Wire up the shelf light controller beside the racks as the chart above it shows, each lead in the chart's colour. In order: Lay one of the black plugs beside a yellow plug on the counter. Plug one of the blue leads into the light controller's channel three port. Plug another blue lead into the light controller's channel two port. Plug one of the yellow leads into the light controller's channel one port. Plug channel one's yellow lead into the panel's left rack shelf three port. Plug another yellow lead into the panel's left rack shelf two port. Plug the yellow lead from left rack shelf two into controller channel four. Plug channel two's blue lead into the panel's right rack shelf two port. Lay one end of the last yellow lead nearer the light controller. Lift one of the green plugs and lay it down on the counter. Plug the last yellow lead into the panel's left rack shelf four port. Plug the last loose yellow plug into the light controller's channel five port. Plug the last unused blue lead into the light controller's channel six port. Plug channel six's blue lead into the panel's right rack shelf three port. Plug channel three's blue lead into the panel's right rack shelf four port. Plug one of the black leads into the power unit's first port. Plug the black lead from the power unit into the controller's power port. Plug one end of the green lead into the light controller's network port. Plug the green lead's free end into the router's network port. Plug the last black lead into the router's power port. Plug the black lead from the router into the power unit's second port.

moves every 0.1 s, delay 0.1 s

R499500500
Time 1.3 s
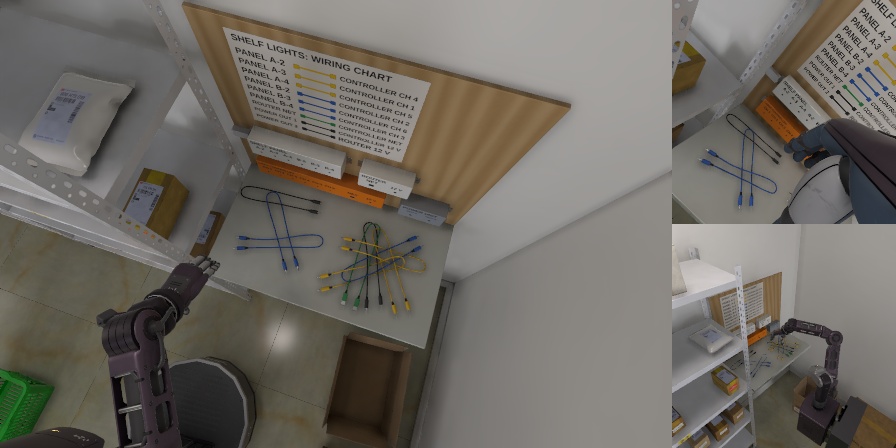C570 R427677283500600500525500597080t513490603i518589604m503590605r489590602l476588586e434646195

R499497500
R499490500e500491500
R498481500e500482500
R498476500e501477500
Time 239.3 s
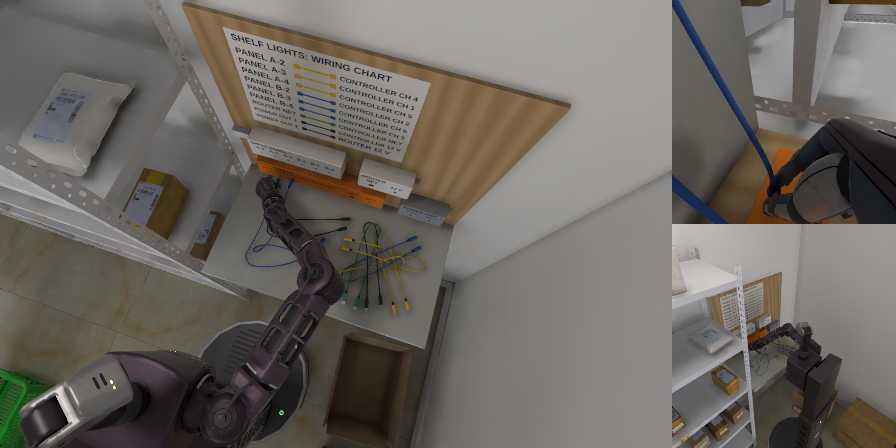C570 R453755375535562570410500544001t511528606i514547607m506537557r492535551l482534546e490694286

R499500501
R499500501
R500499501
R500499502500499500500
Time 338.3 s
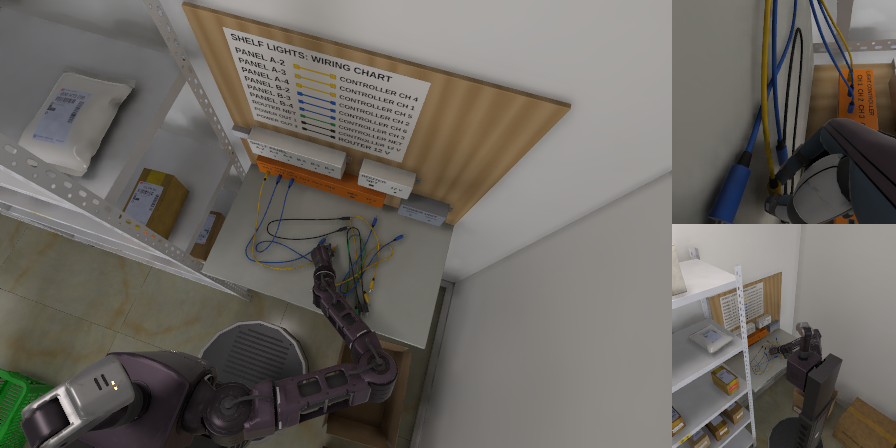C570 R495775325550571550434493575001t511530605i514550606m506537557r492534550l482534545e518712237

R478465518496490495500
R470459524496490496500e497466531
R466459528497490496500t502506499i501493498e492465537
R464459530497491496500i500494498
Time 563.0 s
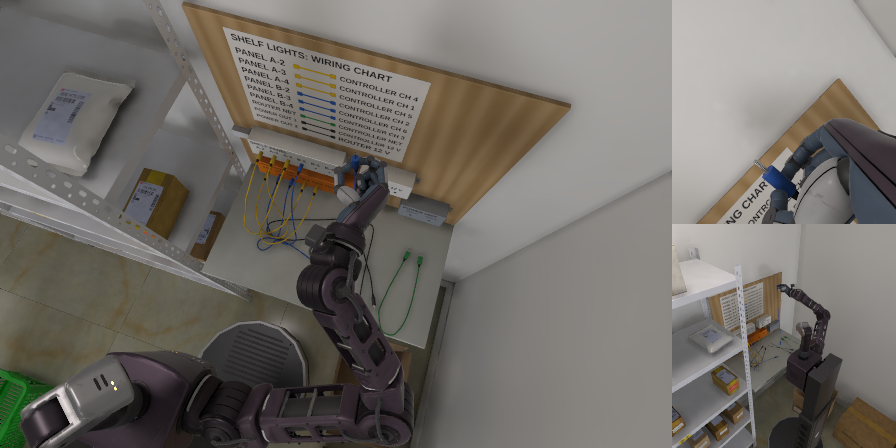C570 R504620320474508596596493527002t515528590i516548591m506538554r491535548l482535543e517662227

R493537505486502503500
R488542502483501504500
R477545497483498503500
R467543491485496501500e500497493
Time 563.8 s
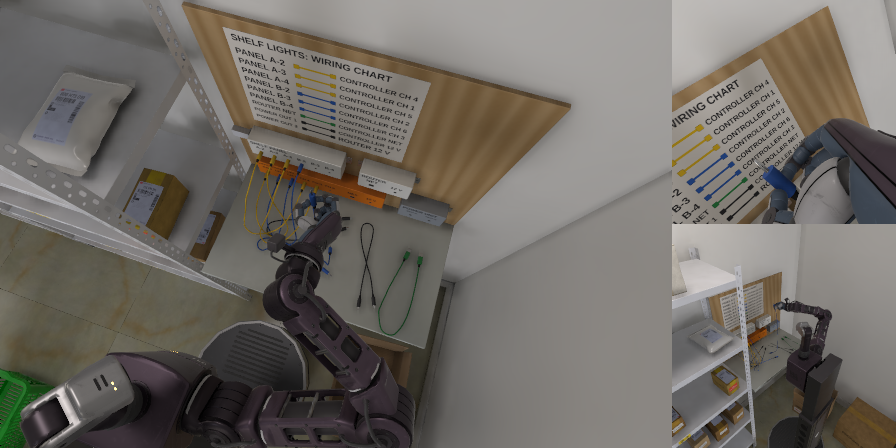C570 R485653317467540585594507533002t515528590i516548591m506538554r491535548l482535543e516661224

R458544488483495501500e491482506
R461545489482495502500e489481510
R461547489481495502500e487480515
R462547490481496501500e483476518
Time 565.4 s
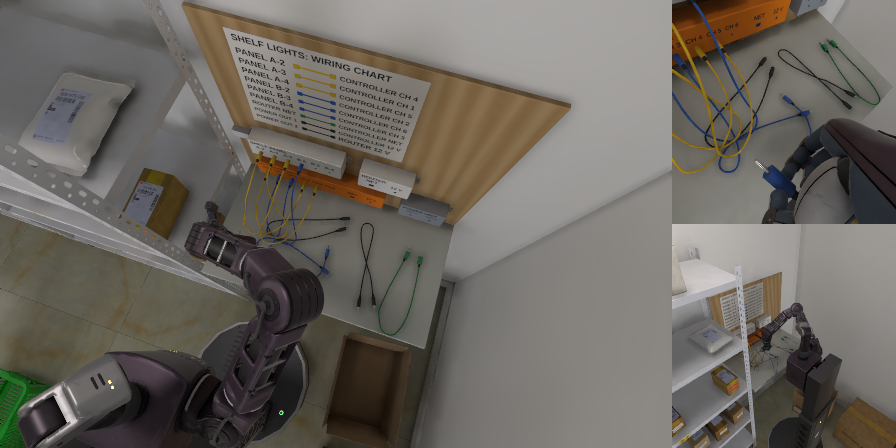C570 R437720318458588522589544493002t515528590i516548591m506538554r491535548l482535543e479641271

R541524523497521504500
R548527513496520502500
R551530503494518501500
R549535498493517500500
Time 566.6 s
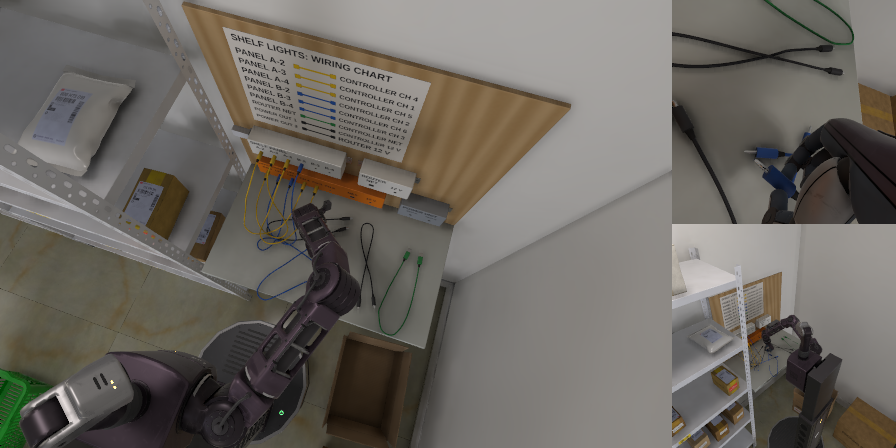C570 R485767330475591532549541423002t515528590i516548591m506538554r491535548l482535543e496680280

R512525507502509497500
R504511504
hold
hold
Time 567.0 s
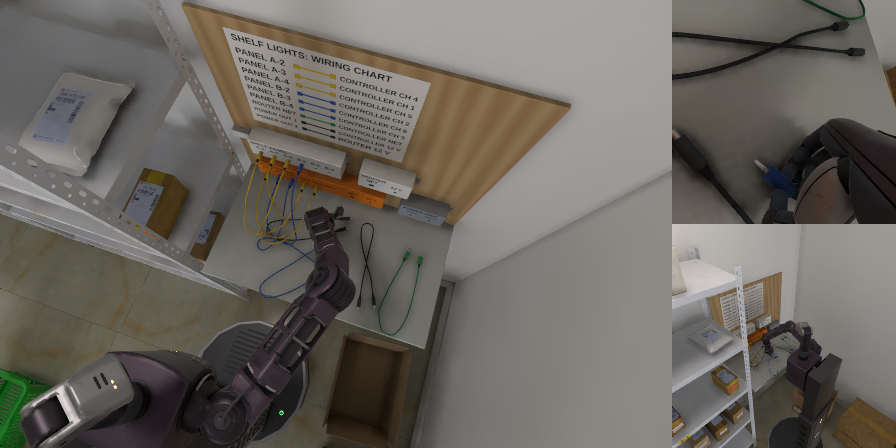C570 R492779332483592536539540417002t515528590i516548591m506538554r491535548l482535543e495690282

hold
hold
hold
R501497501
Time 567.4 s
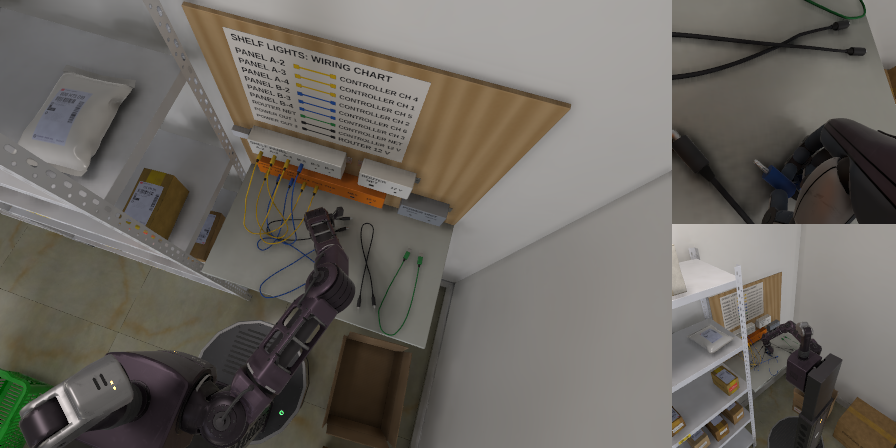C570 R492779332483592536539540417002t515528590i516548591m506538554r491535548l482535543e495690282

R504494502
R511495504
R516497505
R516502505
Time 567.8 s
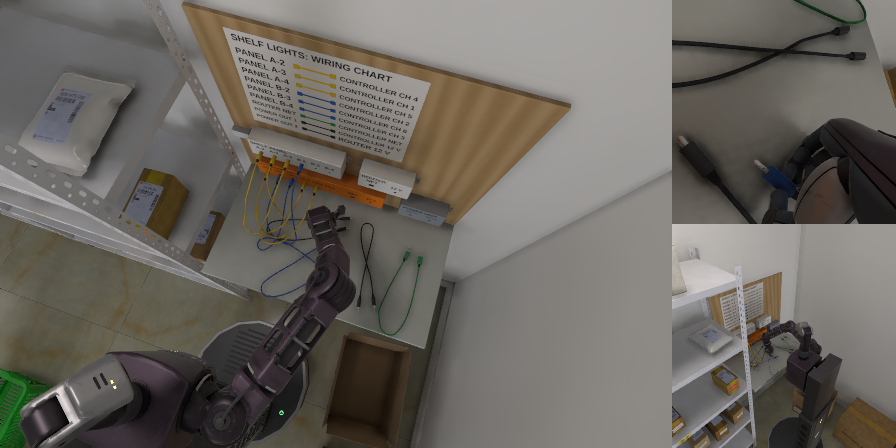C570 R494777333483592537539540417002t515528590i516548591m506538554r491535548l482535543e495690282

R512504504
R506504502
hold
hold
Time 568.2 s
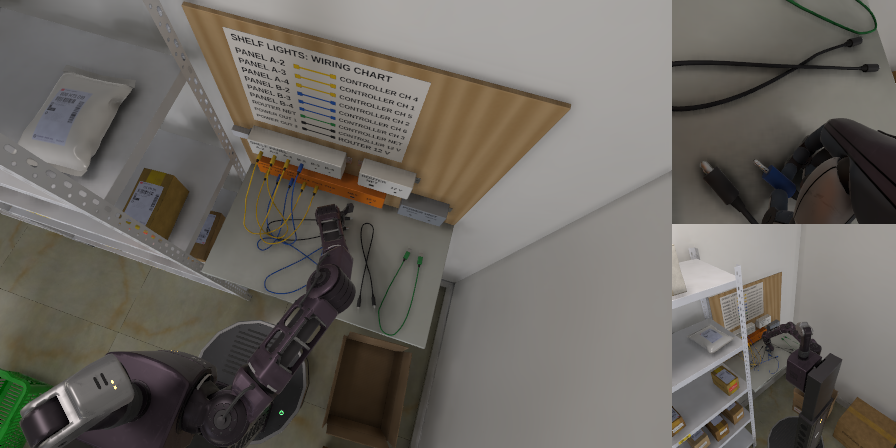C570 R499779335483592536539540417002t515528590i516548591m506538554r491535548l482535543e495693282

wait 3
R499500500
hold
hold
Rt500503499i500497499
Rt500501500i500499500
Rt500499500i500501500
Rt500497500i500503500
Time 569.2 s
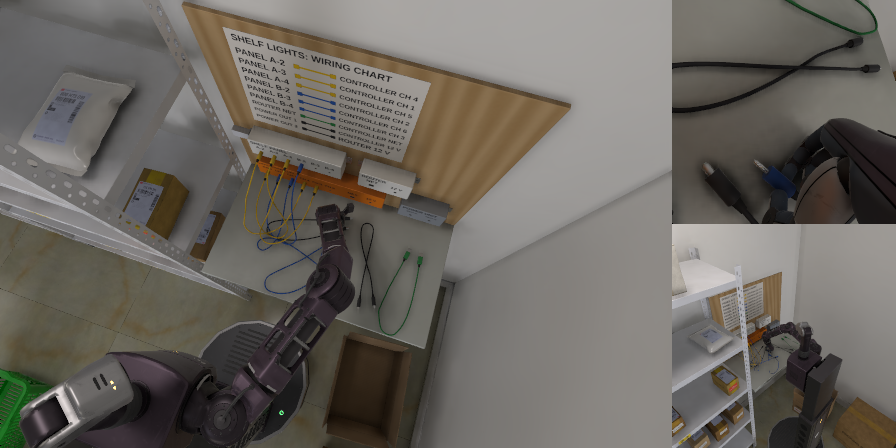C570 R499779335483592536539540417003t515527590i515548591m506538554r491535548l482535543e495693282

Rt500495501i500506500
Rt500494500i499509500m500499504r500499502l500500502
Rt499497500i498510501m500499506r501498503l500500503
R499501499t500499499i498510501m500499506r500499505l500498504
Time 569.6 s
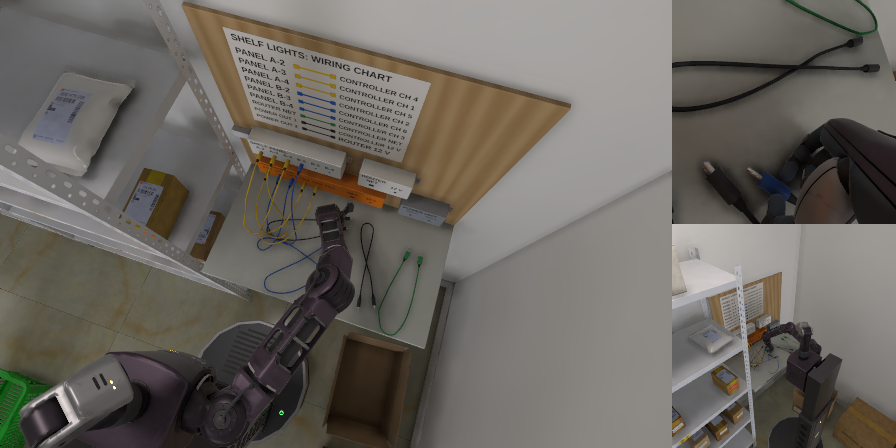C570 R499779335483592537539540417009t515522591i516551590m506537555r491535549l482535544e495693282

R499500499t500501500i499509502m500500504l500499502
R499495499i499508502m500500503l500500501
R499489499i499506502r500500502l500500501
R499483500498497498500i499502501
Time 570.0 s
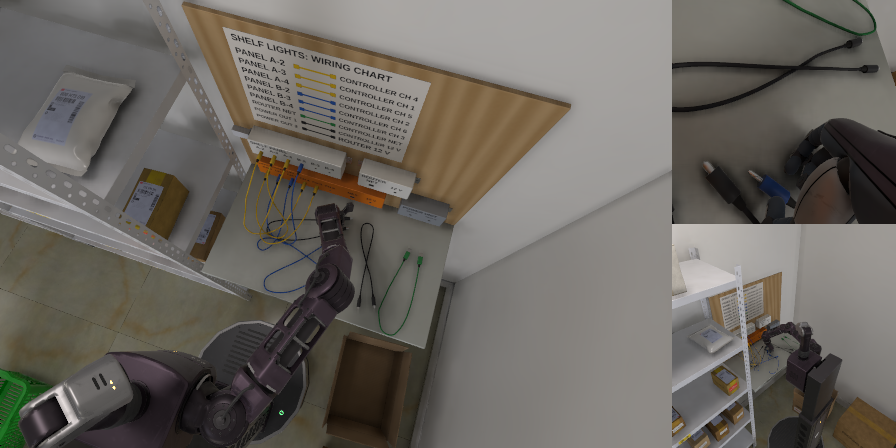C570 R499778335483592536539540417013t515522591i514560591m506536561r491534553l482534547e495693282

R498478500496492496500i500496500r500500502l500500501
R498476500495483496500i501495500l500500501
R499476499496478496500
R499484499498483498500
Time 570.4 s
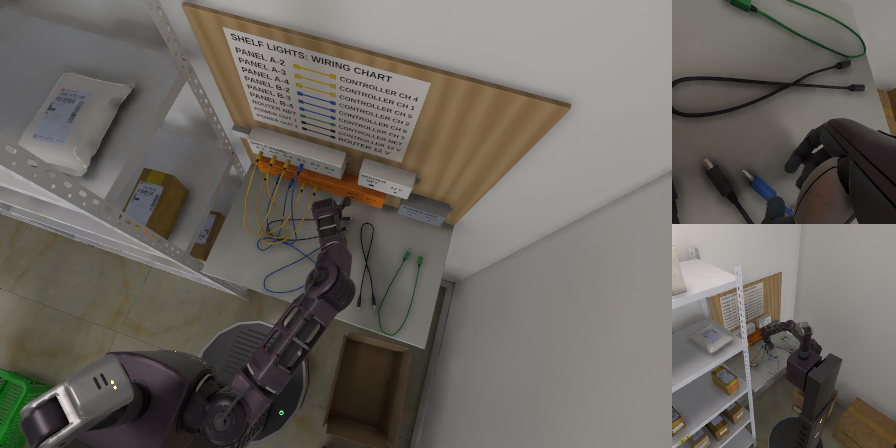C570 R499770335483594530550535420013t515522591i514559592m506536562r491534555l481534548e494688282

Rl501500501
hold
hold
Rl500499500
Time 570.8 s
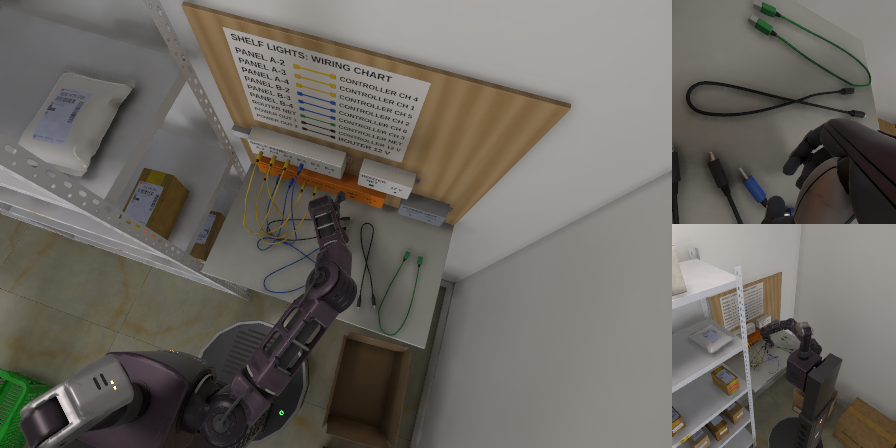C570 R499767335480595526562533428012t515522591i514557592m506536562r491534556l482534550e495685282

Rt500499501i500501501
Rt500494507i498507508
Rt500483513i498519513
Rt501475512i499525510
Rt498474505i500521503
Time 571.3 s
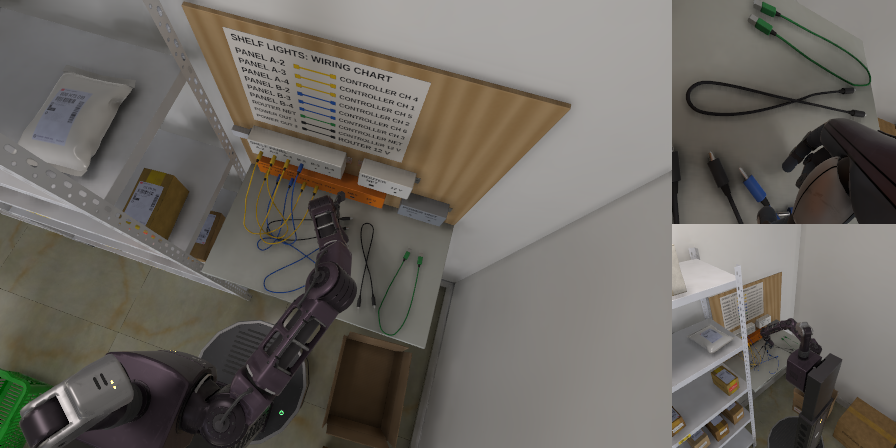C570 R499767335480595526561533428029t515512601i512571604m506536562r491534556l482533550e495685282

Ri501513499
Ri500506499
hold
hold
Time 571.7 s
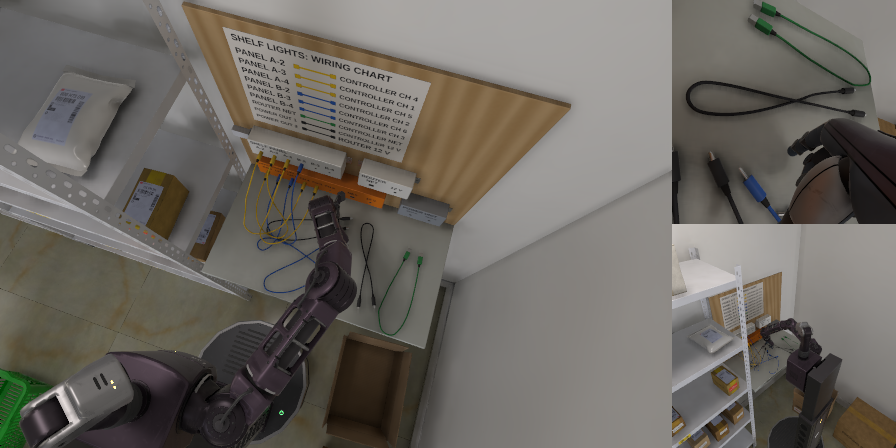C570 R499767335480595526561533428060t513490603i513589604m506536562r491534556l482533550e495685282

Rt500499500
R499498499499494499500t500517501i500489501
R499495499499483498500
R499493499498475497500i500487501
R499493499498472497500t500511500i500487500
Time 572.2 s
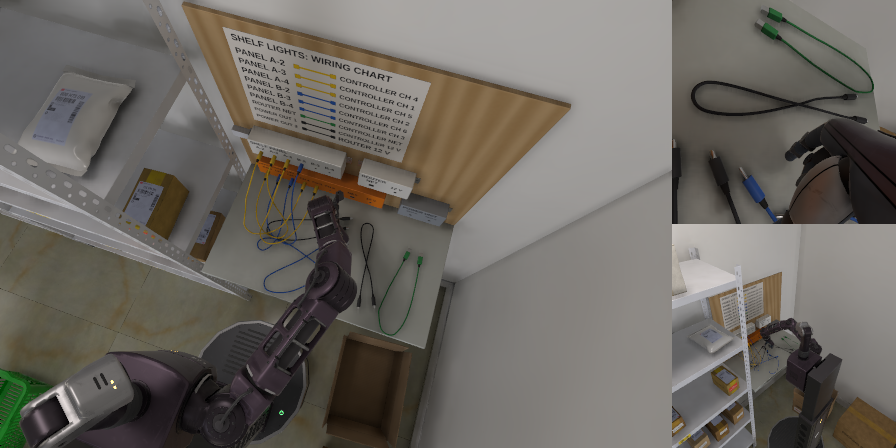C570 R499766335479595523568531434043t513502605i513580605m506536562r491534556l482533550e495684281

R498493499497472496500t500514500i500487500e500489498
R498493500497472496500t500514500i500488500e500488497
R498492500497471495500t500510500i500488500
R499493500497471495500t501507499i501490499m500500499r500500499e505495495
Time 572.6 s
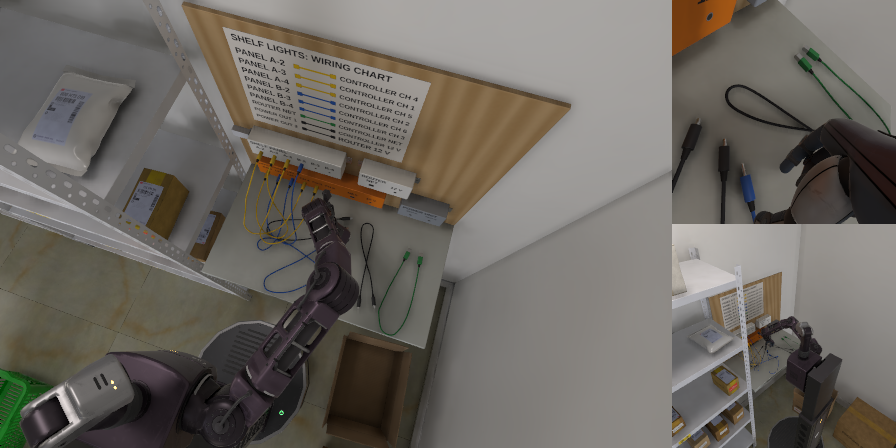C570 R499763334477597511590526464021t513517605i513565605m506536562r491534556l482533550e496680280

R499494500497472495500t500501500i500496500m499500500r501500500e506497494
R499494500496473495500t501508498i501490498r500500499e505496494
R498495500496472494500t502520493i503479493m500500498r500500498l501501498e505498495
R497496500496472493500t500505499i500495499m500501500r499500500l501500500e507502494
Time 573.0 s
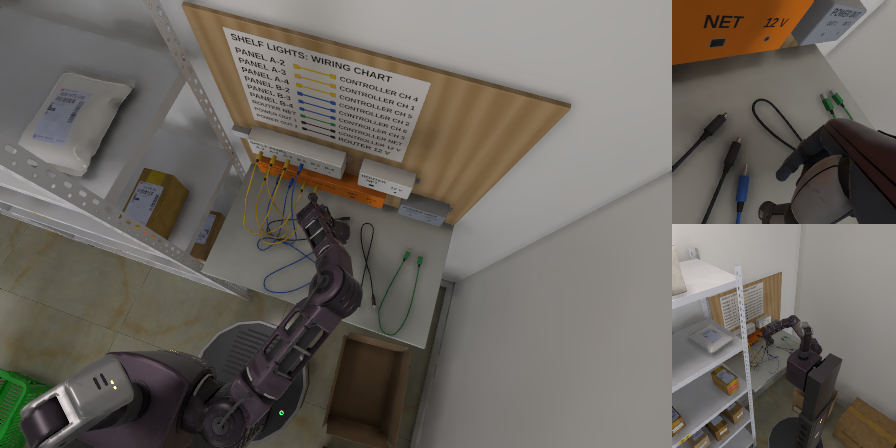C570 R499761334482598497598518501010t513523604i513556605m505536562r492534555l482533549e497678278

R497497500496472493500t499493502i498508502m500500501r500500501l500500501
R498498500496473492500e506501494
R498498501496473492500i499508502l500500501e506503495
R497499500496474491500
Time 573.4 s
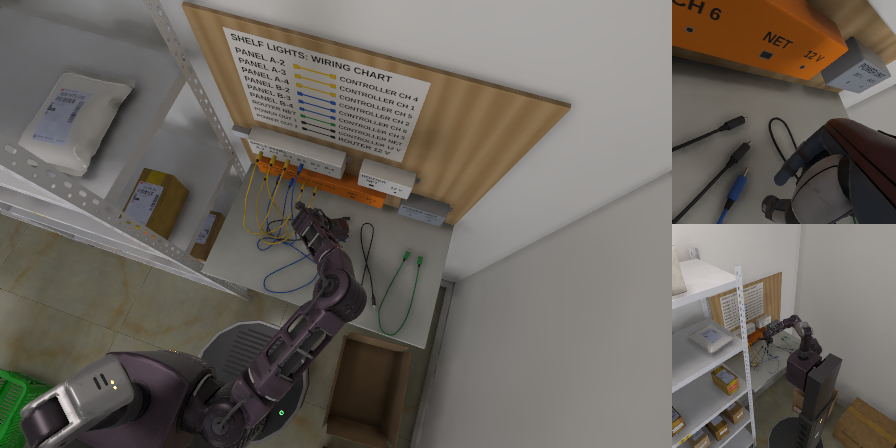C570 R499760334495599486592510538007t513525604i513554605m505537562r492534555l482533550e499678276

R497500500496474490500e507506494
R497501500496473490500t500499500
R498502500496473489500e508508493
R498502499496474488500
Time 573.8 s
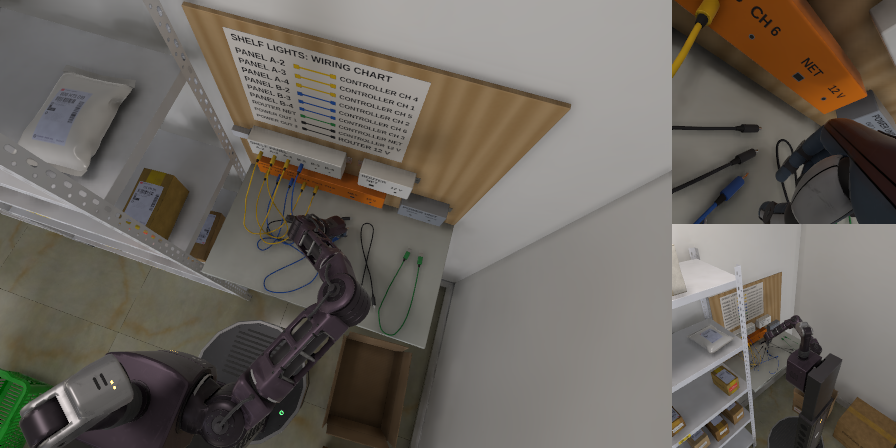C570 R499760334513597482573503568011t513522604i513556605m505536562r492534556l482533550e502680274

R497502499496475488500e506508495
R497503499496475488500
R497504499496475487500e506511495
R497505499496476485500e506513495
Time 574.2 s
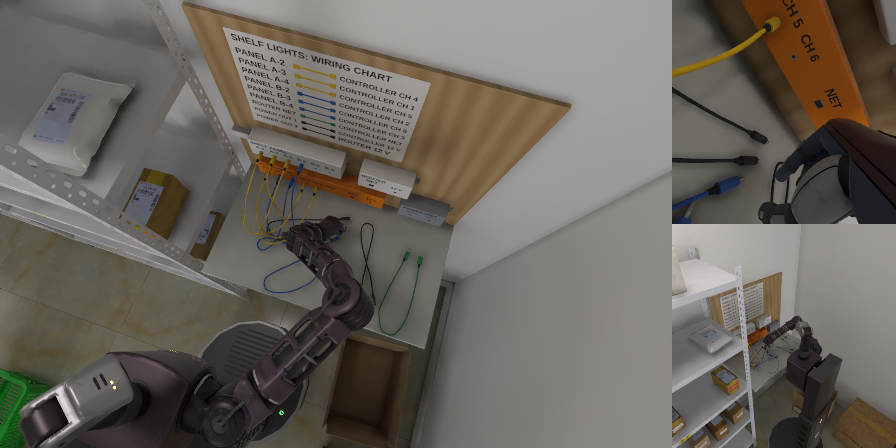C570 R499761334535592485544498590012t513522604i513556605m505536562r492534556l482533550e504682272

R497506499495476484500e506515495
R498507499496477484500e506515494
R498509498497476485500e509518490
R498510497498475488500
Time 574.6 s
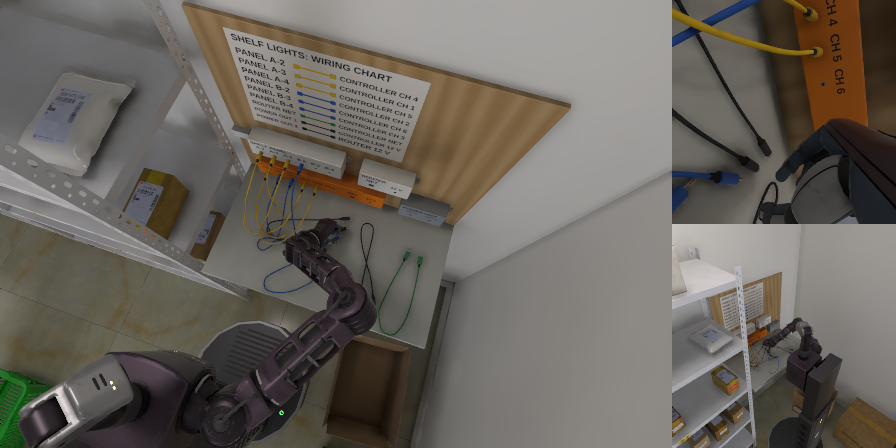C570 R499763334558582494512499599012t513522604i513556605m505536562r492534556l482533550e506687270

R499510497499473491500
R499511497500472493500
R499510497501475495500e518523470
R499508498502481497500e516526471
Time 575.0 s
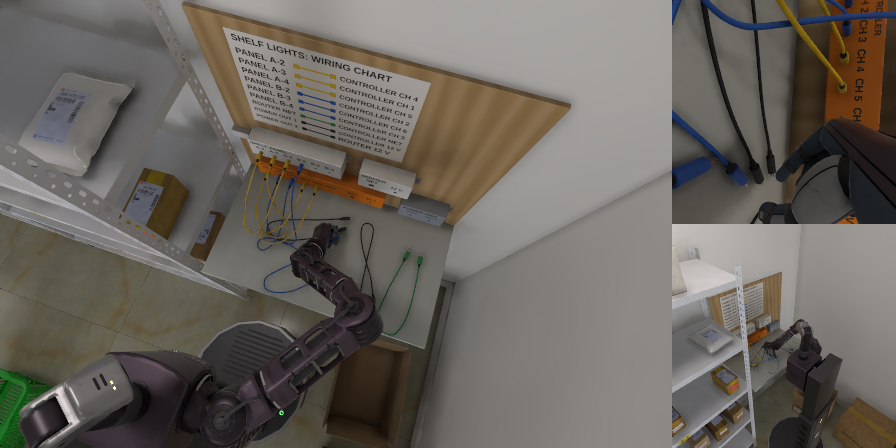C570 R499767334567573516476501597012t513522604i513556605m505536562r492534556l482533550e510692265

R501505498502489499500
hold
hold
hold
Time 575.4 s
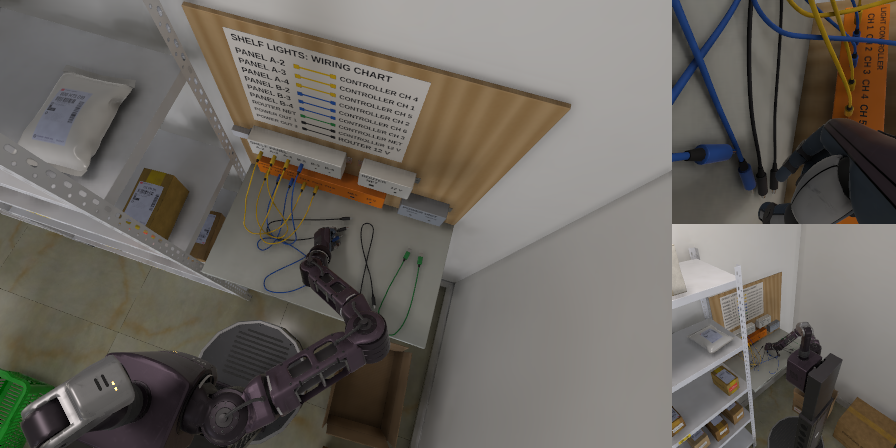C570 R499770334565570529458501591012t513522604i513556605m505536562r492534556l482533550e514698257

hold
R496508501504498503500
R494516502507496504500
R495518501506497503500
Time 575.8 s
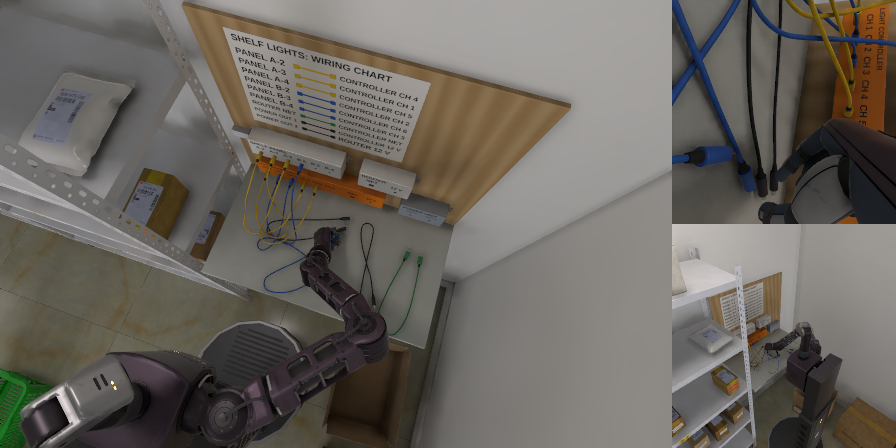C570 R499770335563571531457499590012t513522604i513556605m505536562r492534556l482533550e514699257

R497513500
R498509500
R498507500
R498504499
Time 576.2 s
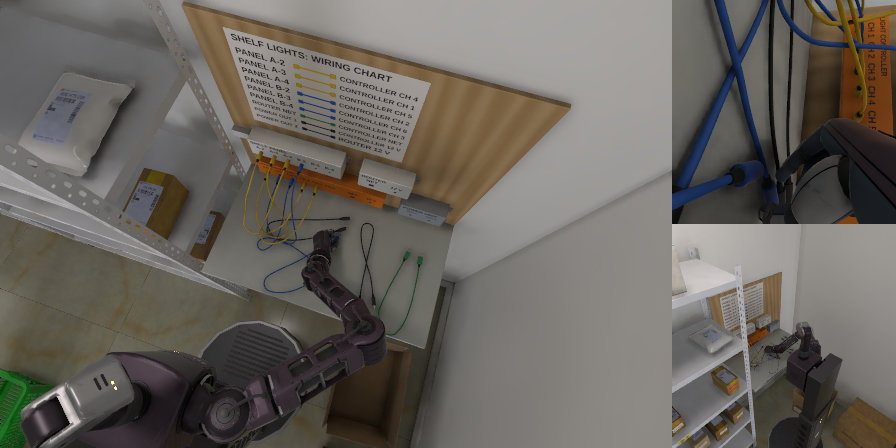C570 R498777335561571536455493589012t513522604i513556605m505536562r492534556l482533550e514705256

R499502499
hold
R500501500t504500501
hold
Rt505500501
R500502500
R500503500t503506500i500495500
hold
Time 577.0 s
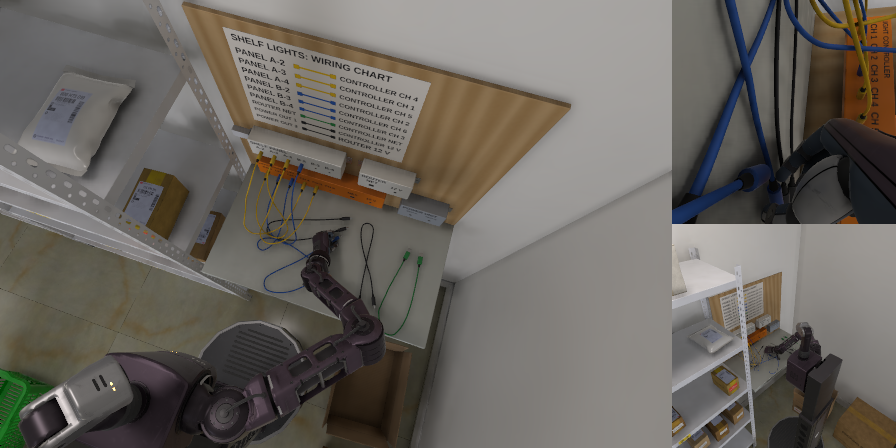C570 R497777335561570536455493589011t510523605i513556605m505536562r492534556l482533550e513706256

Rt503507500i500494500
Rt504507500i501493500
Rt503507500i501493500
Rt503507499i501492499
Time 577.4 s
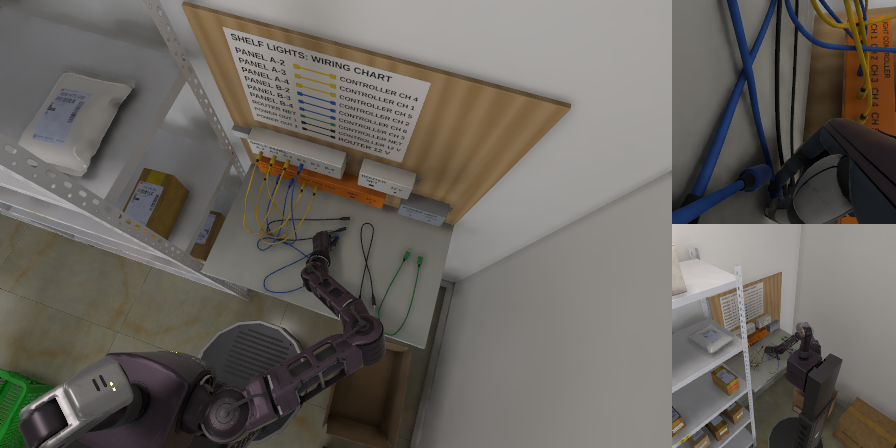C570 R497777335561570537455492589004t510528605i513552606m505536562r492534556l482533550e513706256

Rt503503499i501494498
Rt503507497i502490496m500500499r500500499l500500499
Rt503510497i502487496m500500497r500500497l501500498
Ri502488496
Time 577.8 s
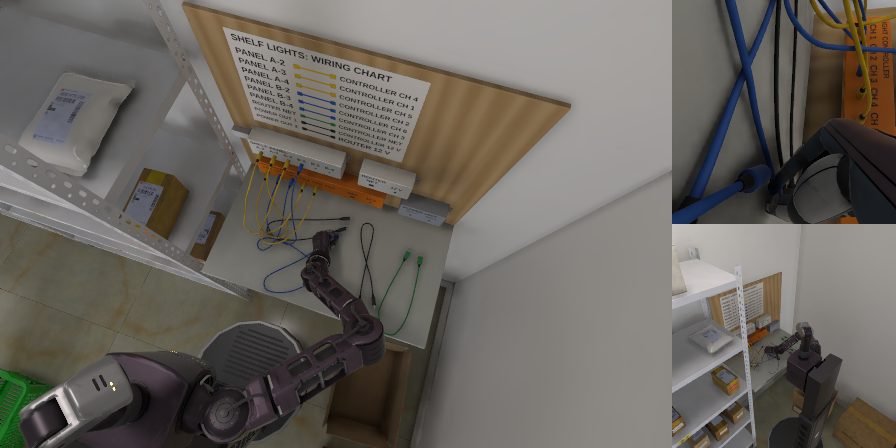C570 R497777335561570537455492589001t510530605i513551606m505536562r492534556l482533550e513706256

R501501499m500500497l501500498
R501499499m500500497r500500498l500500498
hold
hold
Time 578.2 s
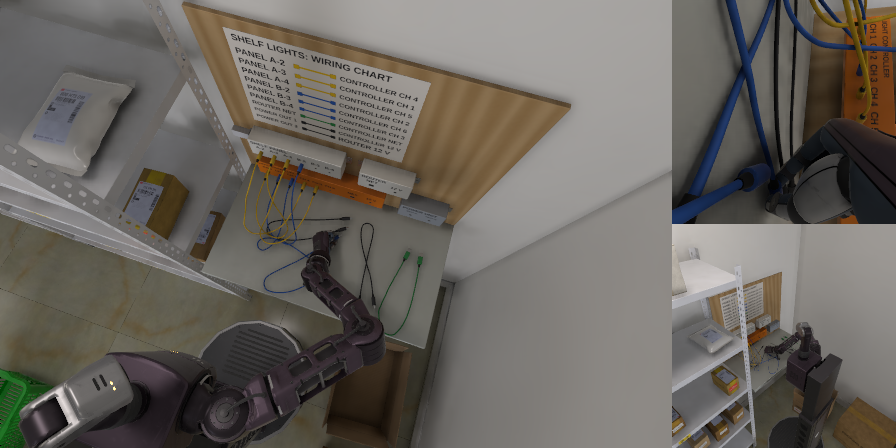C570 R497777335561570537455492589000t511530605i513550606m505537559r492534553l483533547e514706256

R499499500t502507498i501492498m500500497r500500498l500500498
Rt502505498i501493498l500501499
Rm500500499r500501499
Rm500500501
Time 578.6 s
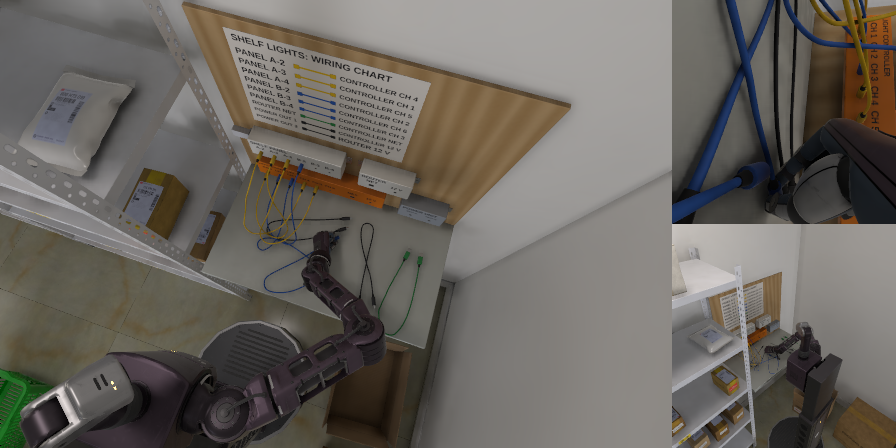C570 R498777335561571536455493589001t511530605i513550606m505537556r492534550l482533545e514706256

Rt501507498i501494498
hold
R499496499
R499494500500499500500
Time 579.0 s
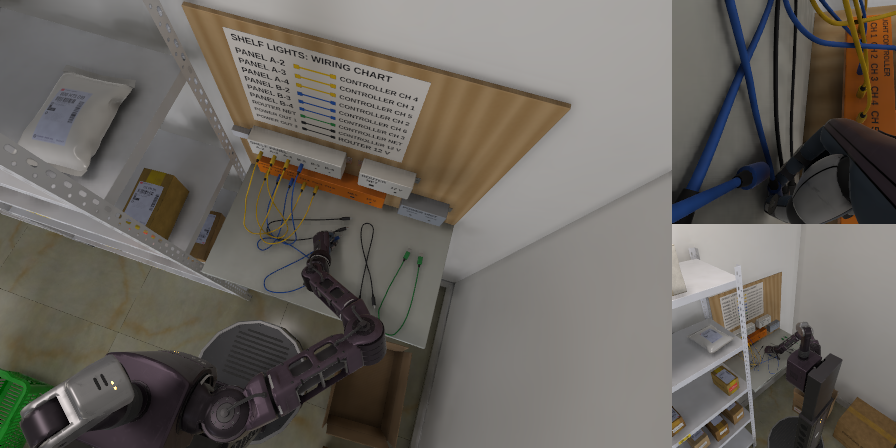C570 R498777335561571536455493589001t511529604i513549606m505537556r492534550l482534545e514706256

R498490500500495500500
R497487501499490500500
R496481504499486499500
R495476508498484499500
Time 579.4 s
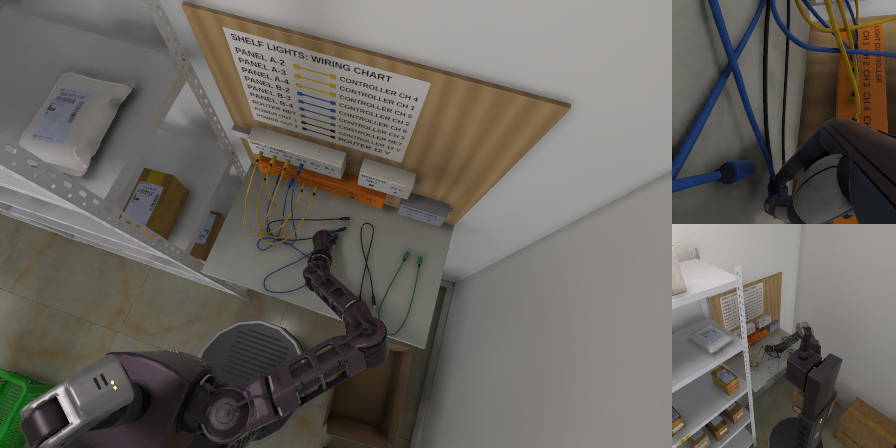C570 R497774335558571540449493586001t511529604i513549606m505537557r492534550l482534546e515703254

R492474513498483499500e502476501
R491475517498482499500e499475506
R491478520498482499500e496477512
R491480522498482500500e493478514
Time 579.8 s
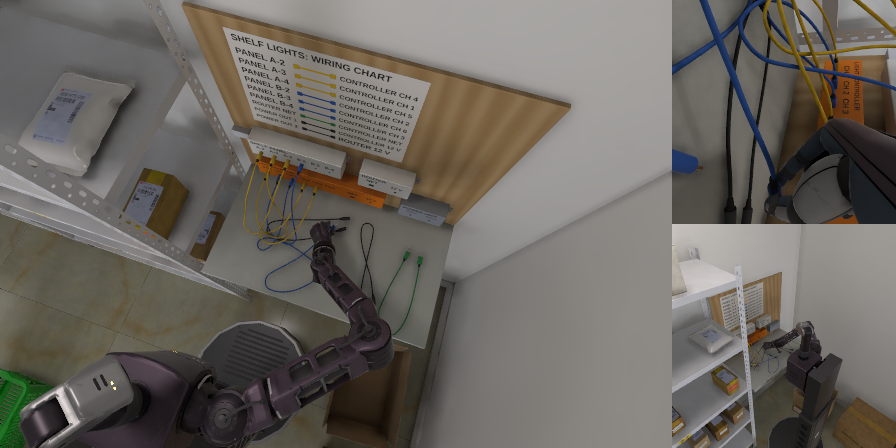C570 R495764341549571551431496572001t511529604i513549606m505537557r492534550l482534546e516695254

R492483524499482500500
R494484526499482499500
R497488528498482499500
R499491527498483499500
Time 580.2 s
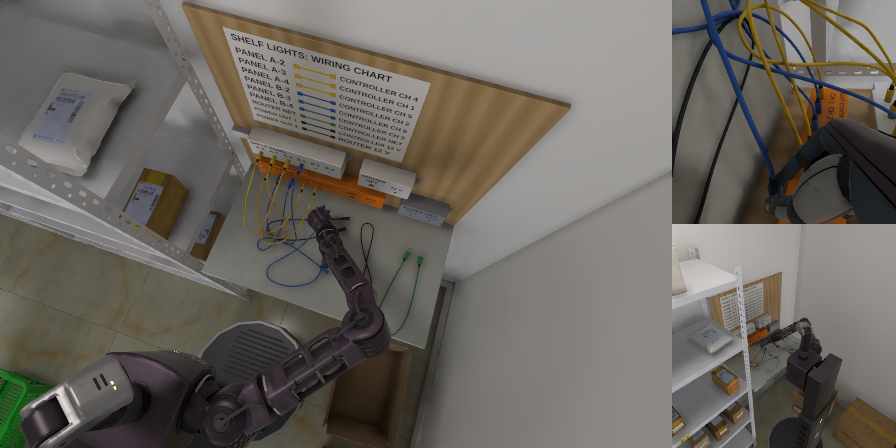C570 R492758351535572560415498553001t511529604i513549606m505537557r492534550l482534546e512688261

R501495522499486500500t501508498i501492498
R502497515499490500500t501509498
R501498508i502490497m500500499r500501499l500500499
Rt501508498i502491497m500500498
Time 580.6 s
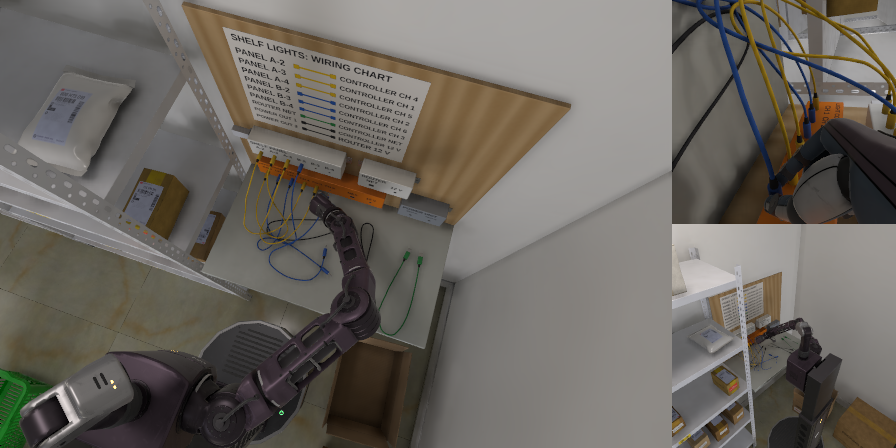C570 R492755360523573564406499535001t511530604i513550606m505537557r492534550l482534546e507688269

Rt501506499i501493498m500500499
Rt501506498
Rm500500501r500500501l500500501
R499500499501502499500t501508498i501492498
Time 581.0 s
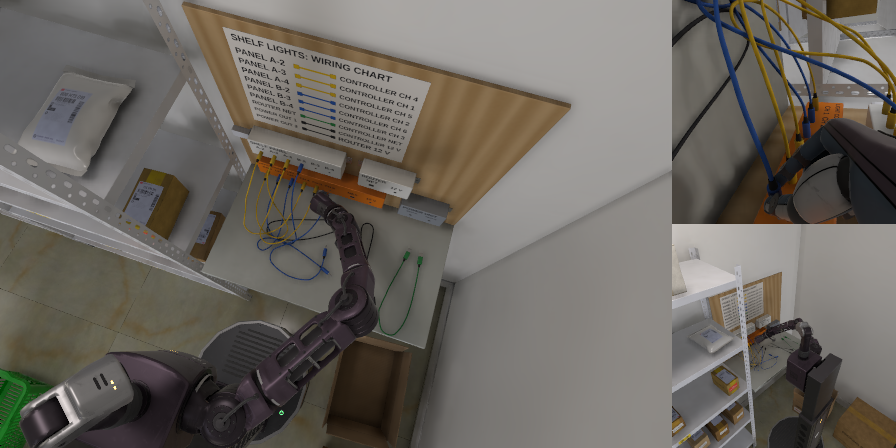C570 R492755361523573564406499534001t511529605i513549606m505537555r492535550l482534545e507688270

R499500500503505498500t501508498
R499499501503506498500i501492497
R499499501502504499500r500500499
R500499502l501500499
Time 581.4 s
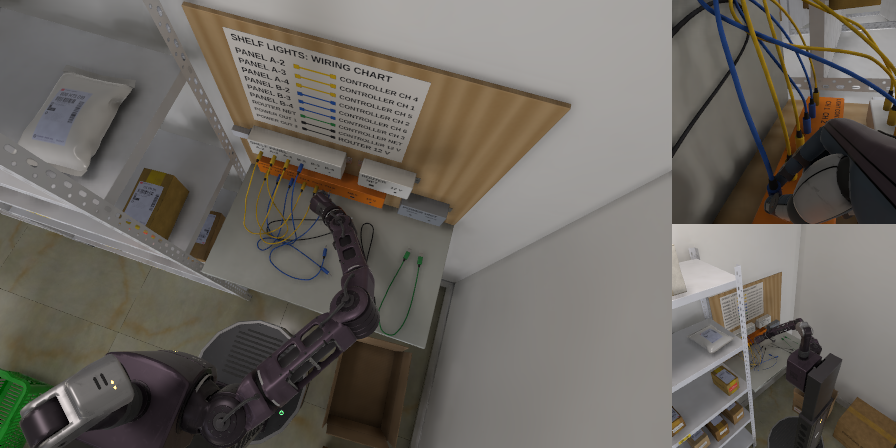C570 R493755361527571565408500539001t510529605i513549606m505537556r492535550l482534546e507688269

R500500502
R500499502
R499499502500499500500
R500499502500498500500
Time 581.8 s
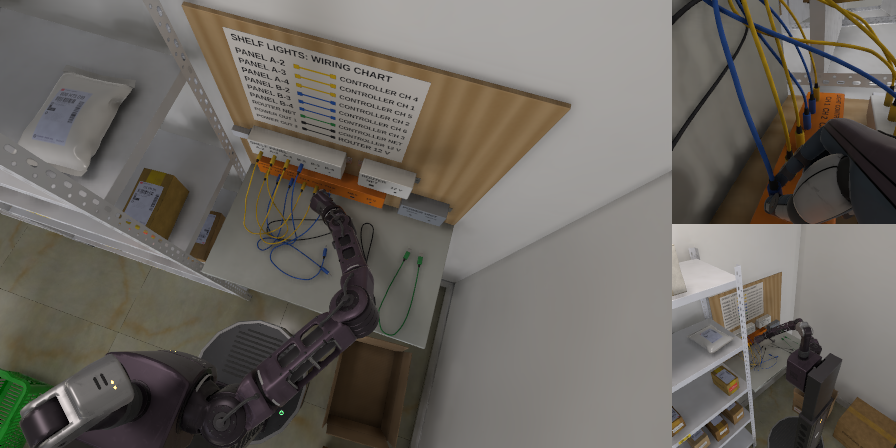C570 R493755362528571565408500540001t510529605i513549606m505537556r492535550l482534545e507689269

R500499502500497500500
R501499503500497499500
R501500503500497499500t501509497i502492497m500500499
R501500503500497500500t501511497i502490497r499500499
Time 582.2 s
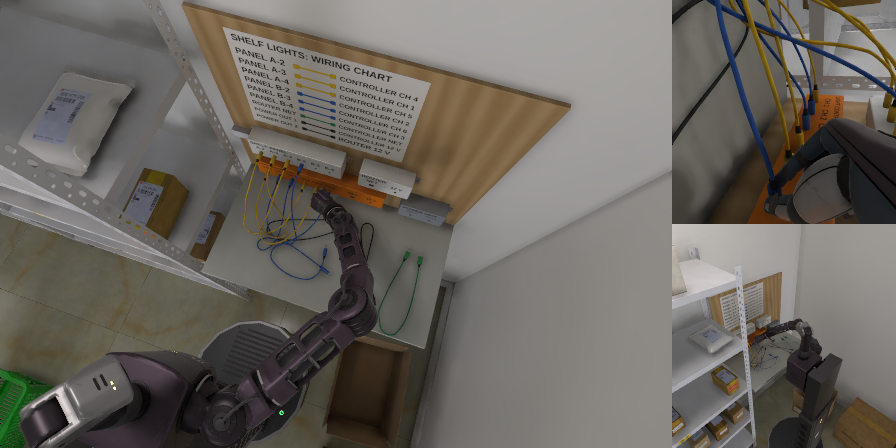C570 R493755363526571566407500537001t511529605i513549606m505537556r492535550l482534545e506689270

Rt500512496i501489497m500500498l500501499
Rt500513496i501488496r500501498
Rt500514495i502486495m500501498
Rt501515494i503485494l500500499
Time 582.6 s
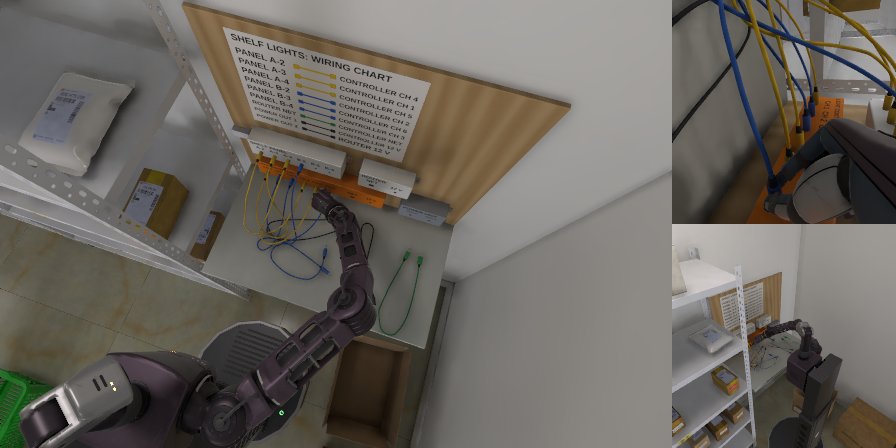C570 R494755363524571566406500534001t511530605i513549606m505537554r491535548l482535544e506690271

Rt501518493i503482493
R500500502t502523490i504478490
R500499503i504477489
R500499504
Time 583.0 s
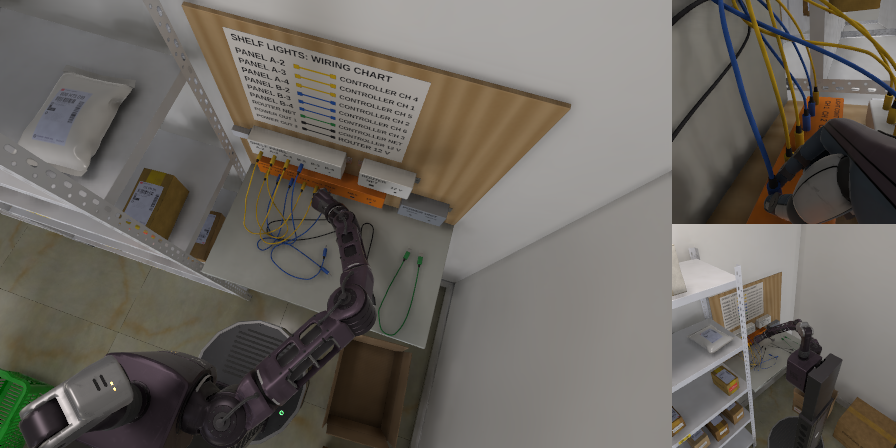C570 R494755363524571566406500534001t511530604i513549606m505538553r492536548l482535543e506690271

R501500505500499499500
R502500506500496499500l500501500
R503499507500493499500
R504500509501492500500
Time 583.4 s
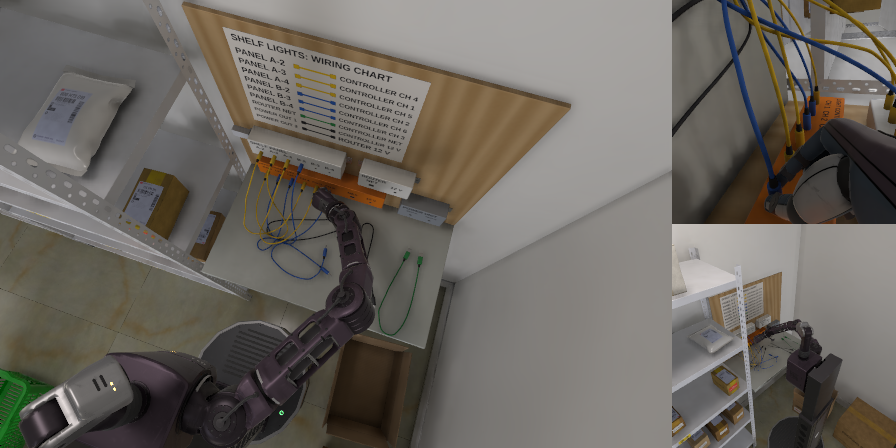C570 R494755364523571566405500532000t511530604i513548606m505538553r492536547l482535543e505691272

R505501510501491500500
R505500511500493500500
R505500511500496499500t498523490m500500499
R503500509
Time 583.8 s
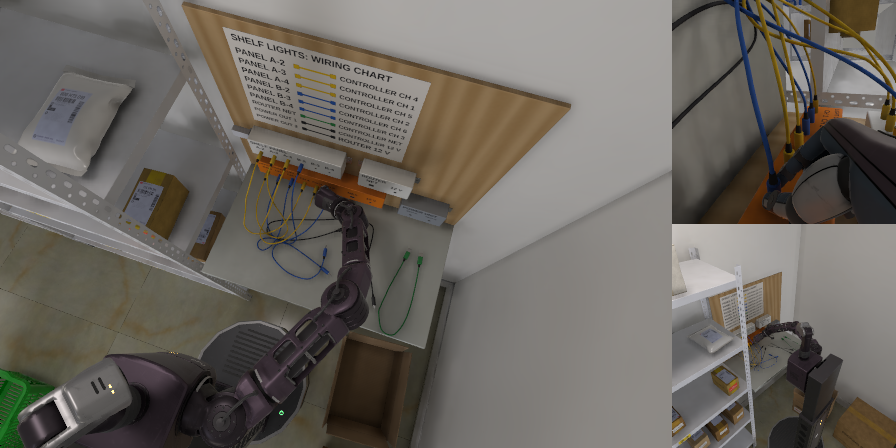C570 R495755366514571569402500520000t514531604i513549606m505538553r492536547l482535543e502694275

Rt501522491
R501501506501507500500
R498501503501513500500
R496501500500516500500
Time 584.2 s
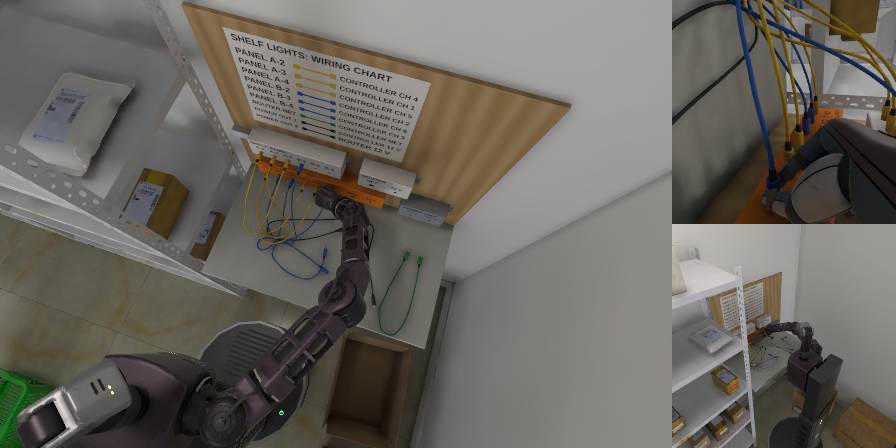C570 R495755366515571569402500522000t516532604i513549606m505538552r492536547l482535543e502694275

R496500498500515500500
R497500498500510500500
R498500498
Rt503517494i503484494r499500499
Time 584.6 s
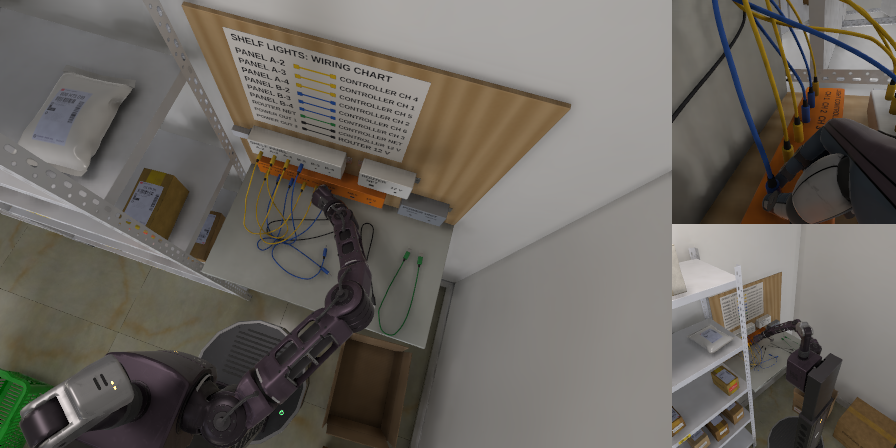C570 R494755366528571565408500539001t512530605i513548606m505538552r492536547l482535543e505690272

Rt504513496i502489497
hold
Rt501507498i500494498
Rt499500500i499499499r501500500
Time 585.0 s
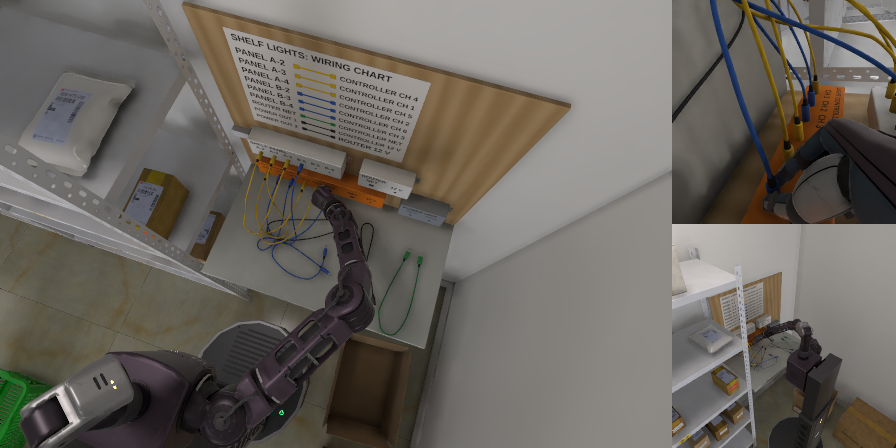C570 R494755365528571565408500540001t513530605i514549606m505538552r491536547l481536543e505690272

Rt500498500i500501499
Rt500496500i500503500
Rt501492499i500508499m500500502r500500501l500500501
Rm500497504r500499503l500498504
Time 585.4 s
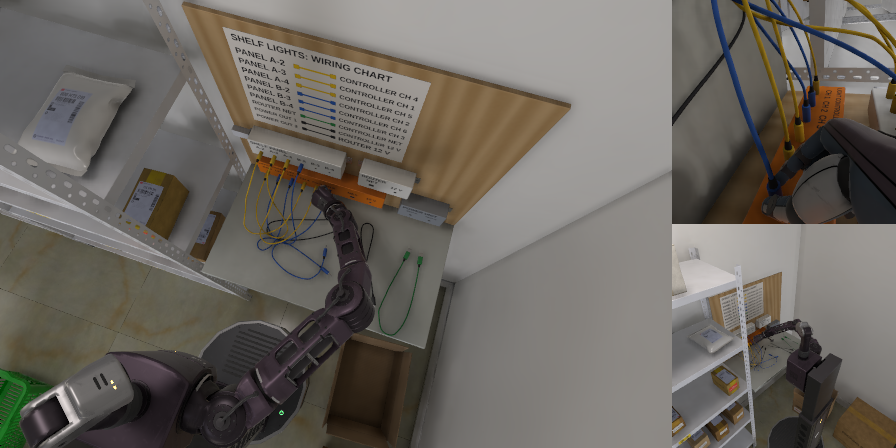C570 R494755365528571564408500540005t512527605i513552606m505538552r492536547l482536543e505690272

Rt500496500i499504500m500499504r500497504l500499503
Rt500499500m500499506r500498505l501498504
R498496498i500499500m500500505l500500502
R497491495m500500502r500500503
